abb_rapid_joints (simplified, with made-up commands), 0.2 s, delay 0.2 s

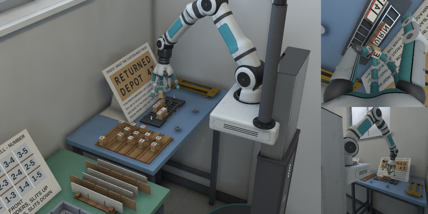R joints 17 34 105 14 47 -7, 560 -108 106, -2 19 -98, 94 -34 -8, 20, tips 0 -17 147, 89 -29 145, 12 16 148, -9 14 146, -90 -29 145. Torso joints 754. Base. Camera -392 1678 1220, 41 -76 -51, -88 -47 -1
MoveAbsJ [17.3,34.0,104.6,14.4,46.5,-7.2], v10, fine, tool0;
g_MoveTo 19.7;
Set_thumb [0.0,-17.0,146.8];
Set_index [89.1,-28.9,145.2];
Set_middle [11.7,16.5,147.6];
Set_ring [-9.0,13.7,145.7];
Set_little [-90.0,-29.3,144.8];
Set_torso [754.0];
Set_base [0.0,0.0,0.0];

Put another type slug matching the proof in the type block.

MoveAbsJ [20.3,35.8,104.2,15.0,44.7,-5.9], v60, fine, tool0;
g_MoveTo 5.1;
Set_thumb [0.0,-9.7,143.3];
Set_index [89.6,-29.1,144.8];
Set_middle [7.1,7.1,142.6];
Set_ring [-7.1,13.5,145.3];
Set_little [-90.1,-29.5,144.7];
Set_base [0.0,-0.1,0.0];
